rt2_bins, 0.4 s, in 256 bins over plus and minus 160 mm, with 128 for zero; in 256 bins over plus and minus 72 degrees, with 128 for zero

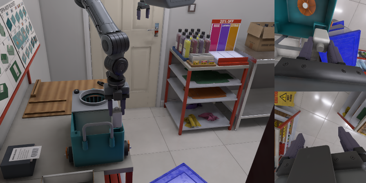R 502 -329 389, 0 0 -100, 0 -100 0, 94. L -259 635 254, 0 -1 -100, -56 -83 1, 39. Base. Camera -875 1177 795, 60 -64 -48, -72 -70 4

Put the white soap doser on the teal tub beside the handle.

0 128 128 128 128 128 128 0 128 128 112 128 128 128 162 128 128 128
